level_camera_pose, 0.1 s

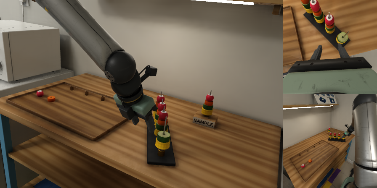R 35 343 640, 33 86 38, 76 0 -65, 53. Base. Camera 454, 3 36 93, 100 -8 0
R509586410533586538576500435053 B500500500

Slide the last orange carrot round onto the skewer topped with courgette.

R499585419530587540580500440053
